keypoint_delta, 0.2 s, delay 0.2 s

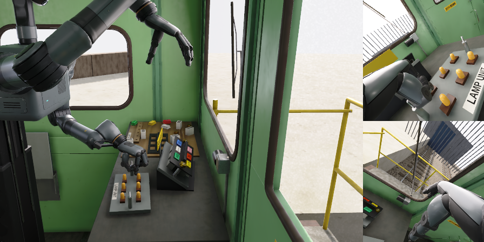R -37 120 947, 0 100 0, 100 0 -6, 96, tips 17 -13 122, 29 106 123, 6 107 125, -18 107 121. L -165 590 1124, 28 94 -18, -88 33 35, 0, tips 36 -44 85, 22 -35 118, 6 -44 75, -13 -40 67. Base. Camera 639, 0 31 95, 100 -1 0

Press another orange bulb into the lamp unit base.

R500500500 L500506500501501500501501500t494506496i502480508m500501501r500500500 B500500500
